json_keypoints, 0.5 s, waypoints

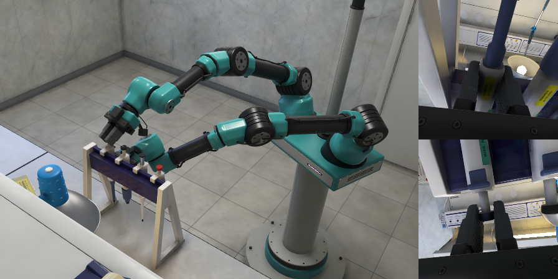R 963 -31 339, 81 27 -53, -31 95 0, 17. L 961 -32 201, 92 38 0, -38 92 0, 24. Camera 1315 1055 1118, -46 -68 -57, -84 53 4
{"right": {"points": [866.2, -63.1, 402.4, 968.8, -48.8, 339.1, 957.3, -13.6, 339.2]}, "left": {"points": [850.0, -78.3, 200.1, 952.3, -12.0, 200.6, 969.2, -52.4, 200.7]}}

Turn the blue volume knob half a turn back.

{"right": {"points": [861.3, -34.2, 403.1, 963.0, -41.1, 339.0, 962.4, -21.1, 339.0]}, "left": {"points": [850.5, -78.0, 200.1, 957.4, -22.6, 200.5, 965.1, -41.1, 200.4]}}
